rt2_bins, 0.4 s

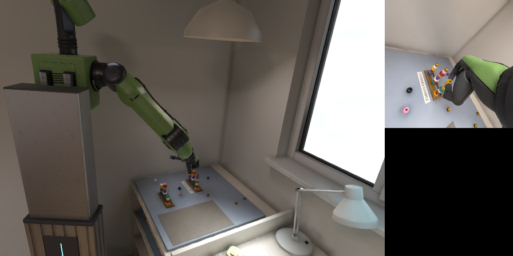R 329 -516 920, 13 -12 -98, 93 -32 16, 3, tips 18 33 106, 19 59 108, 6 44 66, -10 42 58. Base. Camera -880 -464 1624, 94 -3 -33, -1 -100 7

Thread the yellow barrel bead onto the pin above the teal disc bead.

0 76 177 118 152 136 153 254 128 128 128 128 128 128 128 128 128 128 128 128 128 128 128
